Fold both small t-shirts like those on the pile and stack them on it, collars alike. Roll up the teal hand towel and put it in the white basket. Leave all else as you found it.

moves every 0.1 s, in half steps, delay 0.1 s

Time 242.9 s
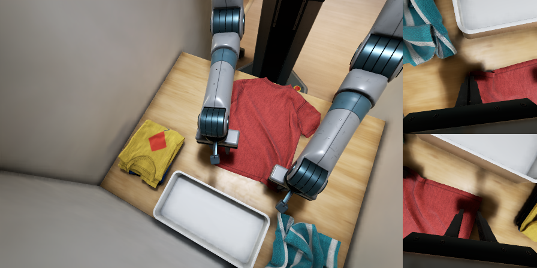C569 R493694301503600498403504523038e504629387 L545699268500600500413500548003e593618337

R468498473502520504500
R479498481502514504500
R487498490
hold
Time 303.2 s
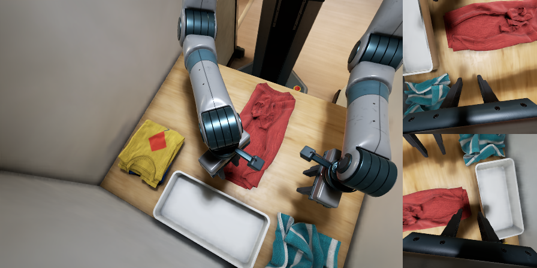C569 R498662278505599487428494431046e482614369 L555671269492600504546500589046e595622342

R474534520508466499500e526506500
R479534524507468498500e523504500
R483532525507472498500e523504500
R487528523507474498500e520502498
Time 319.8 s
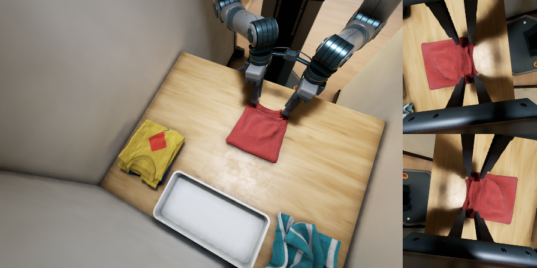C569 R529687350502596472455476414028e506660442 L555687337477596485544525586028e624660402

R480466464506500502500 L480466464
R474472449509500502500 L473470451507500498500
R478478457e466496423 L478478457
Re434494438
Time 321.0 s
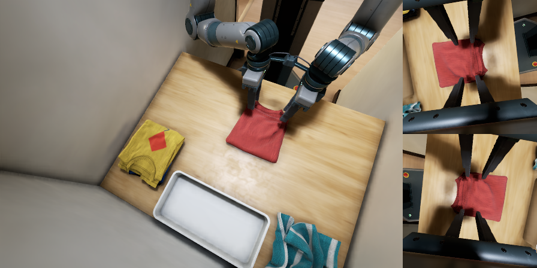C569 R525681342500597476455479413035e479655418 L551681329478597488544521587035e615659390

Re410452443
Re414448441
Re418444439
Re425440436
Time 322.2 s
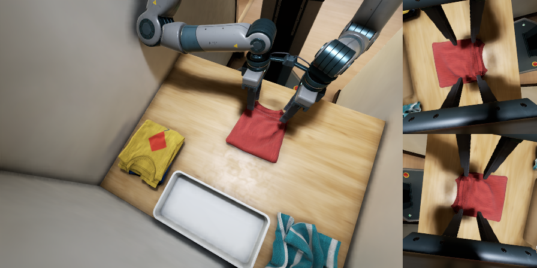C569 R525681342500597476455479413042e447628389 L551681328478597488545520587043e615659390

R473486453507502501500 L476486453504500498500e477488426
R480488461507502501500 L480488461504500498500e495486428
R488492476
L497496490
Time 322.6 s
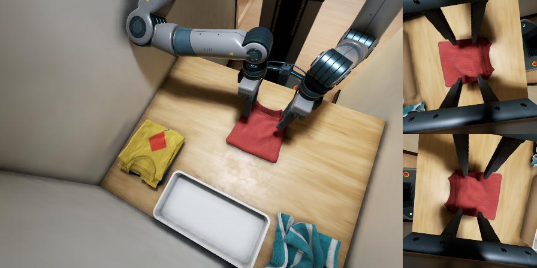C569 R521679335500598480455482413046e443620382 L547679322480597491545518588046e612658381

hold
hold
L500498500
hold
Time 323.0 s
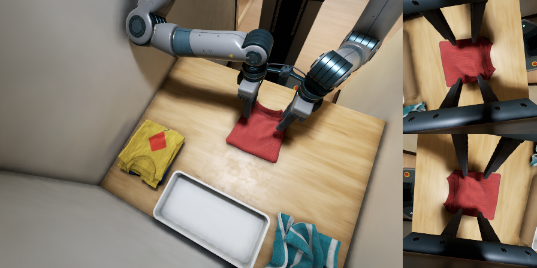C569 R521679335500598481455483413046e443619381 L547679321480598491545517588046e612657378

hold
L497502490
L496506476503500500500
L490514454506500499500
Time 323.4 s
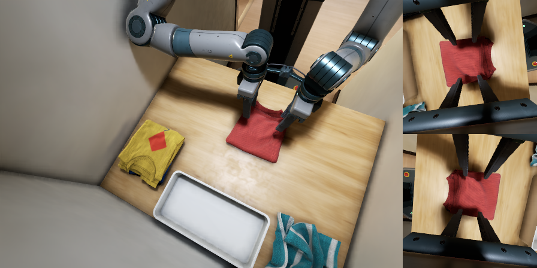C569 R520679334500598481455483413046e443619381 L547679321480598491545517588046e612657378

L485522435510502497500
L481528417512502497500
L478530404512500497500
L477530403511500499500e460468418
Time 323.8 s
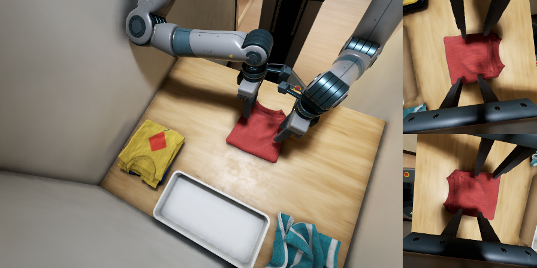C569 R520679334500598481455483413046e443619381 L545683310481598496546512588046e610655370

L477528409511500499500e461466424
L482524425508500499500
L488516445506500499500
L493510467
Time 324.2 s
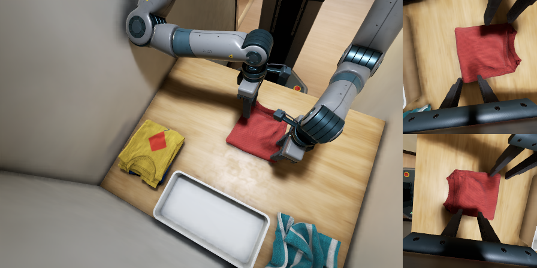C569 R520679334500598481455483413046e443619381 L541687296482598503546506589046e604650358

hold
hold
hold
hold
hold
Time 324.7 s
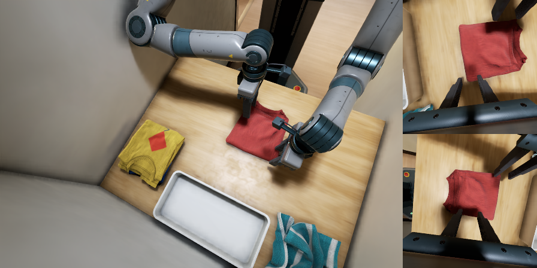C569 R521679334500598481455483413046e443619381 L540688293482598503546505589046e603648355

R501496498
R506492489497498500500e506504499
R513486474493496499500e512510497
R518480458488494499500e522518497
R524472440487492497500e531526496
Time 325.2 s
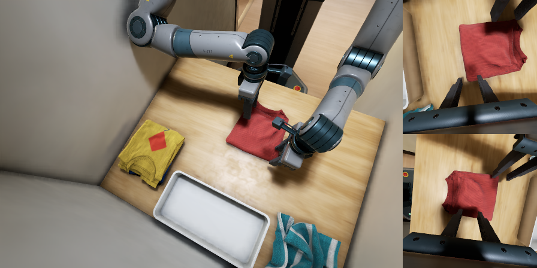C569 R521678332500598479456481412046e444619381 L540688293482598503546505589046e603648355

R525464426484492498500e542532498
R526456411481492498500e552538498
R522450403478494498500e561544500
R515446400479494501500e570548501
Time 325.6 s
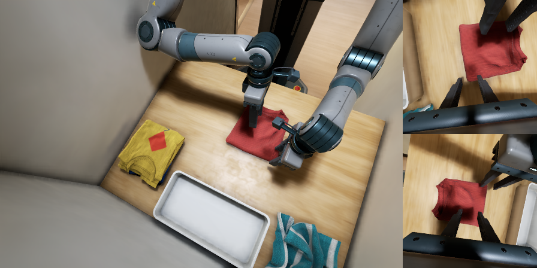C569 R525673321503596472459475412046e449624380 L540688293482598503546505589046e603648355

R503446398479496501500e578552505
R489448400482498504500e583554507
R476456407485502503500e590556512
R460468418489504504500e594556516
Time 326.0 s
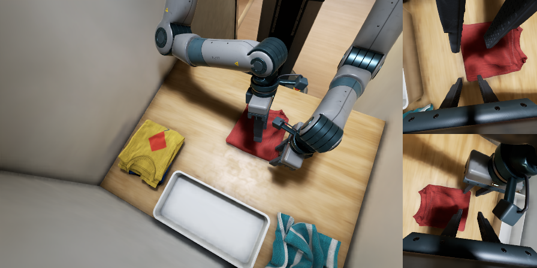C569 R526665305503593462461467414046e460631380 L541688293482598503546505589046e603648355

R447482435496506505500e598554521
R433500453502508504500e600552525
R427520473509508505500e600548528
R424538494515510504500e601546530
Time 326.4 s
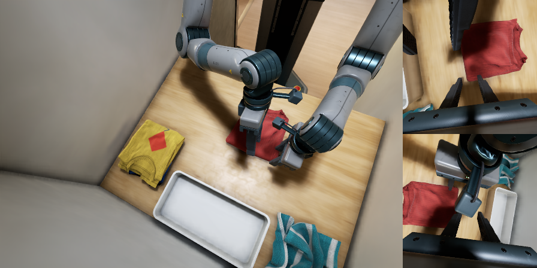C569 R518662295501592461459465416046e475639383 L541688293482598503546505589046e603648355

R423556514519508502500e597540532
R429568533523508500500e594536533
R436578549526506500500e588530533
R446582562528504497500e582526531
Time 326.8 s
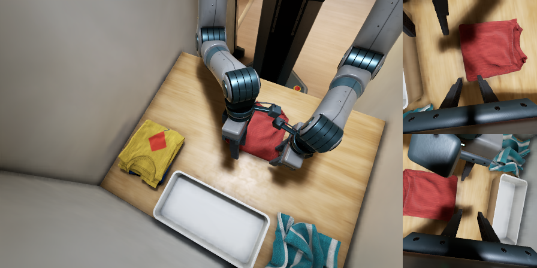C569 R507670296500595470456473414046e489646388 L541688293482598503546505589046e603648355

R457582568528502497500e575520531
R466578570527502495500e566516526
R475570567525502494500e556512523
R483558560521502496500e545508517
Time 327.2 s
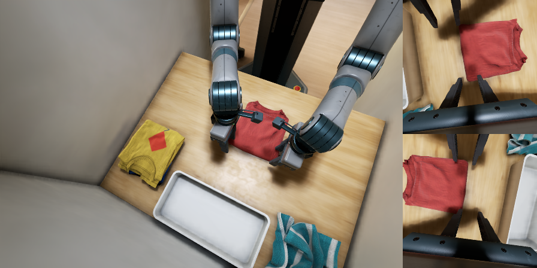C569 R500683305502599484455487412046e501650393 L541688293482598503546505589046e603648355

R490544548517500495500e534504512
R494528533e522502507
R497516520
R500506510503500500500
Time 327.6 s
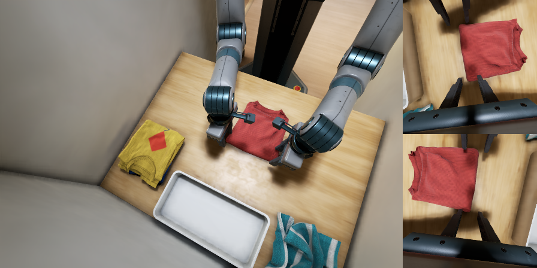C569 R498689312505600493454495411046e507651396 L541688293482598503546505589046e603648355

hold
hold
hold
R506498499 L498500503
R510500497500500503500e488498493 L495502503501500498500
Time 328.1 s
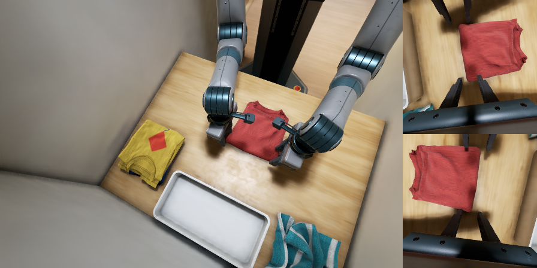C569 R498690313505600494454497411046e508651396 L541688293482598503546505589046e603648355

R519502492503500505500e481496488 L489506504
R526506490505500507500 L483510505502500497500
R533508487506500505500 L479514504504500495500
R535510487506500505500e498488476 L479516504504500495500
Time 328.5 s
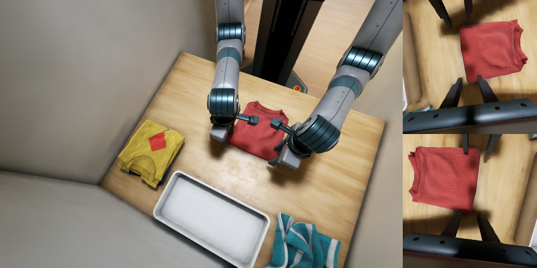C569 R500691312503600495454497411046e506651395 L540689294483598504546505589046e601648355

R531512489508500503500e493488477 L482518504504500495500
R525512491508500503500e484490478 L485518506505500497500
R515514497507500501500 L491520505507500495500
R508518499508500496500 L495522503509500495500
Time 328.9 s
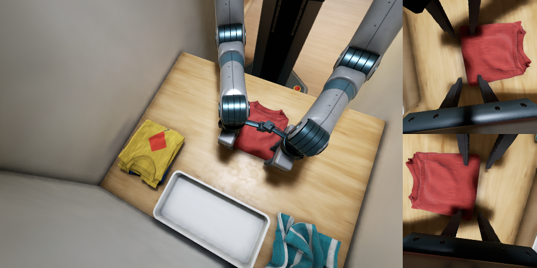C569 R505693310500600499454499411046e506649392 L536692294485599506546501589046e598647354

R503520500511500493500 L499522502511500493500
R502524501513500493500 L502524501513500493500
R502524501515500491500 L502524501516500492500
R502524504516500492500 L500524503516500492500
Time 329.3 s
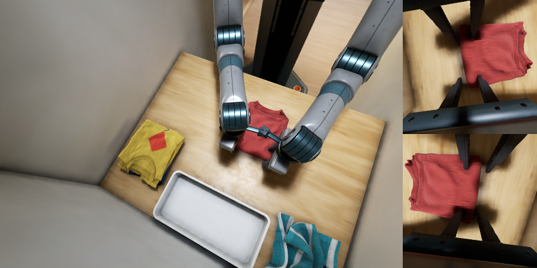C569 R506695309502600504454504411046e505648389 L536695294488599511546496589046e596645351

R500518503513500493500 L500518503512500494500
R500514503509500495500 L499514504509500495500
hold
L500502503
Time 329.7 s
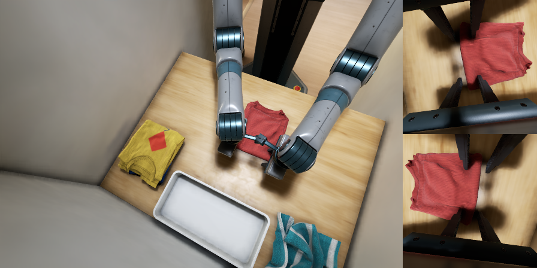C569 R506699310506599512455514412046e504646386 L536700294492598519545486588046e593643348

hold
hold
hold
hold
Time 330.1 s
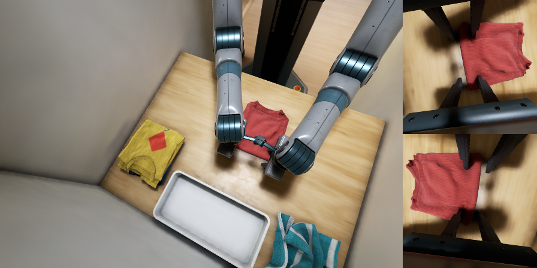C569 R506700310507599513455515412046e504646385 L536700294493598520545485588046e593642347

hold
R502500504500500500494 L502500504499500502494
R503500505499500502488 L503500505499500502488
R502500507 L504500508
R504500508499500502493 L504500508497500500494
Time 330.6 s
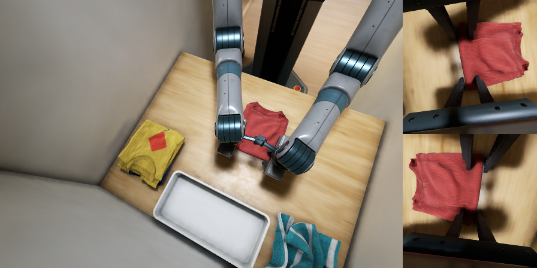C569 R506700310507599513455515412034e504646385 L536700295493598520545485588034e593643348

R504500508497500500500 L504500508
R504500508497500500495 L504500508497500500494
R503502510 L504500508
R503502510499500502493 L504502508498500503493
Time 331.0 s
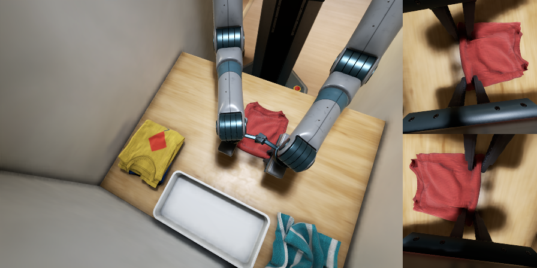C569 R507700311507599512455514412023e505646386 L536700295493598519545486588023e594644349

R503502510499500502500 L504502508
R504502511498500503494 L505502509499500502494
R504502511 L504502511497500500500
R504502511499500502495 L504502511497500500495
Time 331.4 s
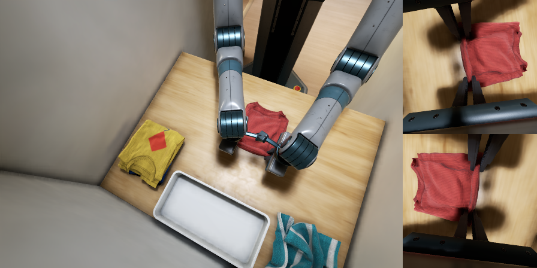C569 R507699311506599511455513412012e505647388 L537699296492598518546487588012e595644350

R503502510497500500500 L504502511
R504504511
R504504511 L504502508499500502500
R504504511 L505502509
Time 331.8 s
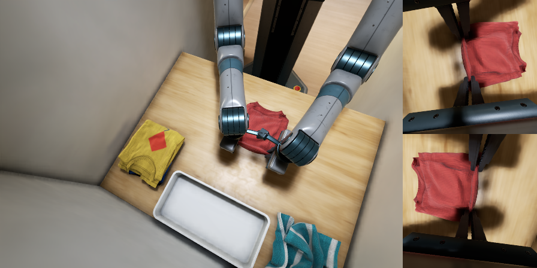C569 R507699312505599510454511412008e505648389 L537699297491598517546489588008e596646351

hold
hold
hold
hold
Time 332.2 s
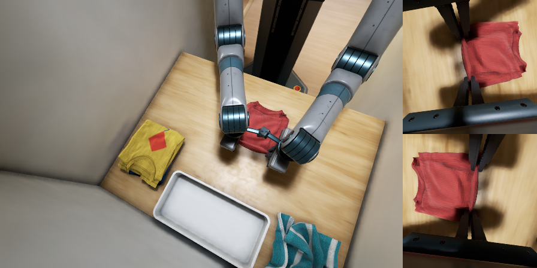C569 R508699313505599509454511412008e506649390 L538699298491598516546490588008e597646352

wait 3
R500498503498500503500 L499498502497500500500
R500492500495500503500 L498492499493500502500
R497480495489500507500 L495480493488500506500
R493468489484500508500 L494468488483500509500
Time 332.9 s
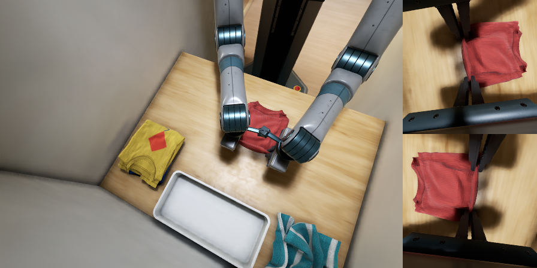C569 R508699313504600508454509412008e506649391 L538699298490598515546491588008e597646353

R490456484479500511500 L491454483479498511500
R488446480475500513500 L489444479475498513500e510508516
R487438477470500515500 L487436477473500515500
R487432475469500517500 L487432475470500515500
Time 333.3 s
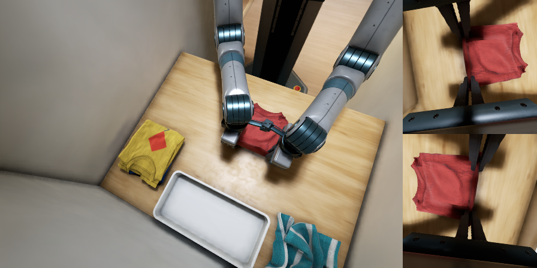C569 R506692310499600497454497411008e505650393 L536693295485599504545504589008e599648355

R485430473470500515500 L485430473470500515500
R485430473472500516500 L485432473470500515500
R485432473473500515500 L485432473473500515500
R485430473473500515500e496500499 L484430475473502515500
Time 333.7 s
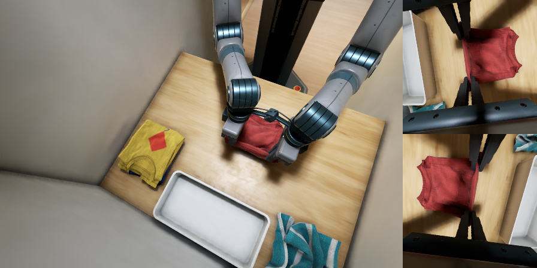C569 R504682306490598482455479413008e504651396 L534682291477597489544521587008e601649357

R484426475473500515500 L483424474473502515500
R481420475475500516500 L481418475473502515500e501500498
R481414475475502516500 L480414474474500517500e497498498
R477412474475502516500 L478412476474500517500e495498496
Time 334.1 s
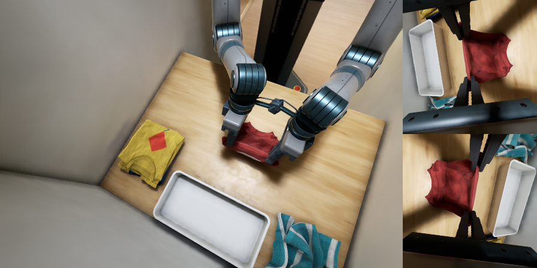C569 R502673303484594470457466416008e503651396 L532673287471593477543534583007e603650357

R477412474475502516500 L477412474475500516500e496496492
R475412473475502516500 L477412474475502516500e494494488
R475416473478502516500 L474414475478502516500
R473420473480502515500 L474420475480502515500
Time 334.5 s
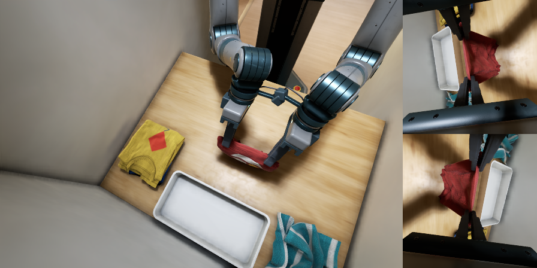C569 R499659298476588458460452422008e501650394 L528659283463586466540548578007e602649356

R473426473485502513500 L473428473485502513500
R470434474486502512500 L471434472489504511500
R464444474490502510500 L464442474490504510500
R454450477493504509500 L456450475493506509500
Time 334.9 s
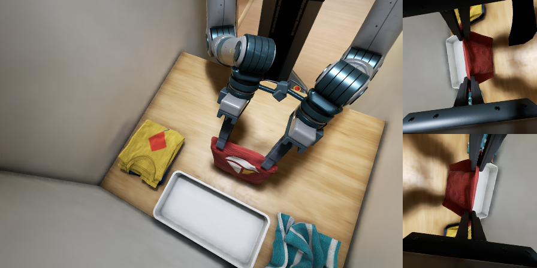C569 R494647293469581450463441428008e498648390 L524647278456579458537559572007e601647353

R440454479494504508500 L440454479495506509500
R427454483495504509500 L427456483497506510500e446472475
R414458486495504509500 L411456487497506510500e436470478
R402458489495506509500 L402458489497508510500e431468481
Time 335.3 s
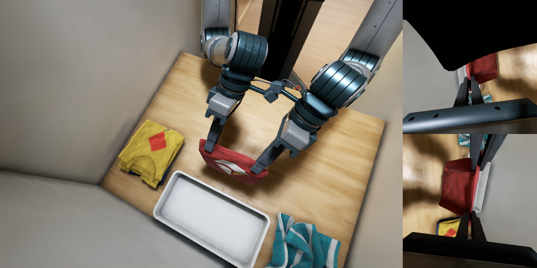C569 R485640290465578448464438430008e493645385 L515640274451576458536562570007e596644349

R392460492495506509500 L392458492497508510500
R388460494495506509500 L390460495499508512500
R386462497498506509500 L388462496499508512500
R387466498498506509500 L389464499499508512500
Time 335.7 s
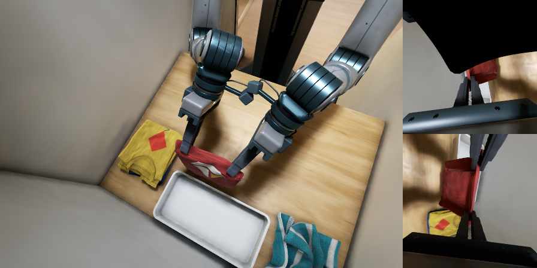C569 R469634288460575448465435433008e484642383 L499635273445573459536564568007e585639346

R392468499498506509500 L393468500499506512500
R398472501498506509500e448482502 L399470502499506512500e450462483
R412474502 L411476504498504509500e467464477
R424478504498504506500 L425478502498504509500
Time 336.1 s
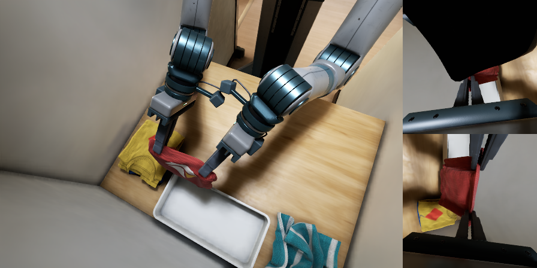C569 R452630288455573449466433434008e474639383 L482630272440570461535566566007e576633344

R442484503 L445484502
R460488502499502504500 L460488502498504506500
R478492503 L478492503499502504500
hold
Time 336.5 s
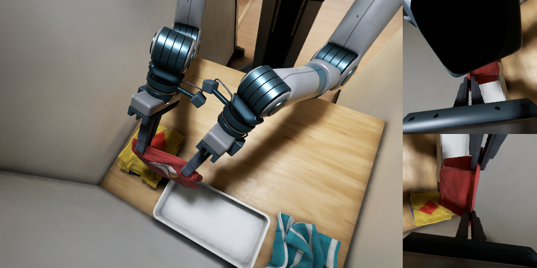C569 R443628288453572449466432435008e469637384 L472628272437568462534568565007e572629341

hold
hold
hold
hold
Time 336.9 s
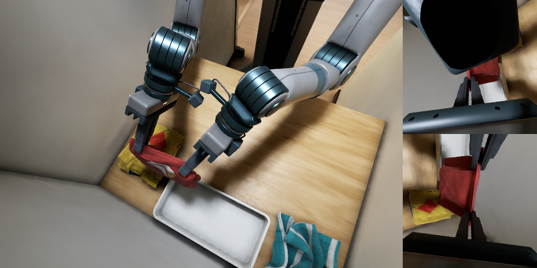C569 R442628288452572449467432435008e468637384 L472628272437567462533568565007e571629341

hold
R504496501 L506496502
hold
hold
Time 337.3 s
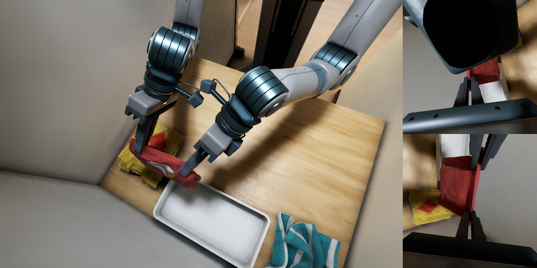C569 R442628288452572449466432435008e468637384 L472628272436567462533568565007e571629341

hold
hold
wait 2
Re519506495
Re540510491
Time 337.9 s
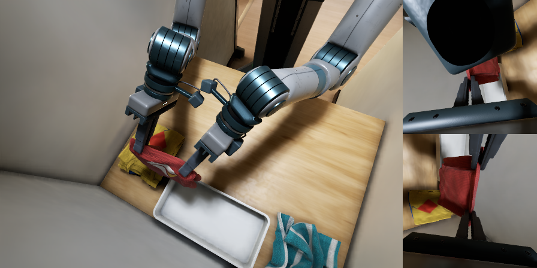C569 R442628288452572449466432435008e468637384 L472628272436567462533568565007e571629341

Re557514486
hold
R503498502
hold
